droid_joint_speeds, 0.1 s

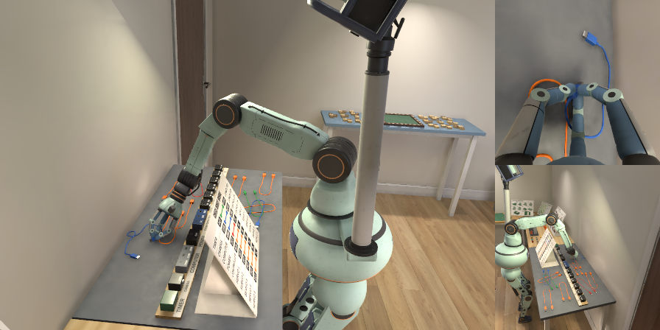R joints 20 64 86 80 43 -69, 601 -56 21, 42 55 -73, 89 -42 19, 5, tips 0 -11 146, 7 4 144, -9 7 146. Torso joints 313. Base. Camera 191 1072 843, 6 -91 -41, -100 -8 4

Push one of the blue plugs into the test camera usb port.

[0.00, -0.06, 0.05, 0.00, 0.00, 0.00, 1.00, 0.000, 0.010, -0.004, -0.010, -0.011, -0.010, 0.000, 0.000, 0.000, 0.000, 0.000, 0.000, 0.00]
